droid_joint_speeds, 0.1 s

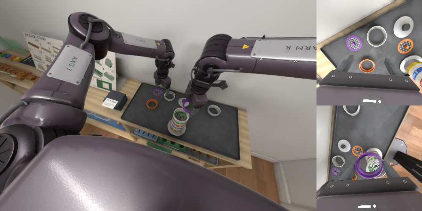R joints 115 16 -112 103 -71 20 61, 442 -29 229, 1 0 -100, -91 -42 -1, 80. L joints 102 21 -126 72 -63 20 113, 579 169 123, -1 0 -100, -50 -87 0, 95. Torso joints 774. Base. Camera 122 25 671, 50 19 -84, 35 -94 0

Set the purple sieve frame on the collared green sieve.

[-0.08, -0.18, 0.16, 0.26, 0.02, -0.13, 0.47, 0.35, -0.60, -0.22, 0.12, -1.15, -0.02, 0.05, -0.53, 0.14, 0.006, 0.000, 0.000, 0.00]
